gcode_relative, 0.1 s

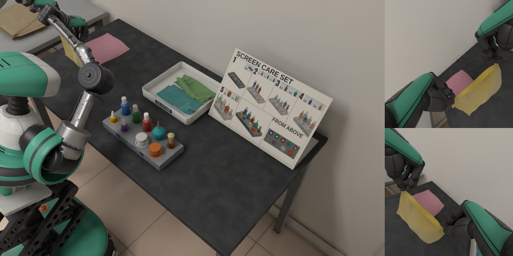R 545 164 229, 11 8 -99, 98 14 12, 0, tips 14 41 126, 21 49 125, 3 49 126, -12 47 122, -28 49 109. L 558 324 228, 8 -10 -99, -96 26 -10, 0, tips 15 -42 125, 22 -51 126, 4 -49 126, -13 -46 122, -28 -49 109. Base. Camera -169 -1016 1124, 52 41 -75, 63 -78 1

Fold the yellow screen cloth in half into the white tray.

T2 G91 G1 X0.0 Y0.0 Z0.0 A0.0 B0.0 C0.0 S0.4
